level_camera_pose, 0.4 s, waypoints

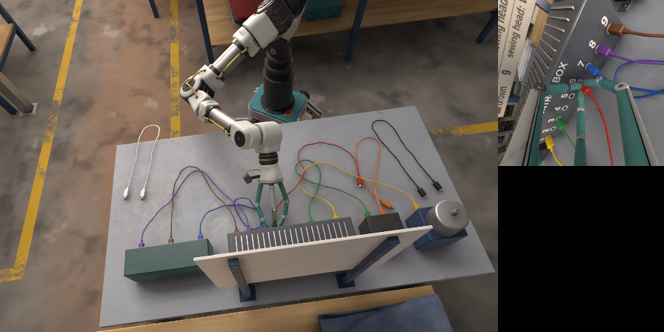R 26 980 324, 6 61 -79, -5 79 61, 6, tips 0 -4 196, 11 4 199, -10 6 199. Base. Camera 1039, -5 87 49, 100 6 0
R506745331506561421495579561006t500500500i500500500m500500500 B500500500

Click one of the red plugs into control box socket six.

R506745328506561421495579561037t500519492i463481480m537481480
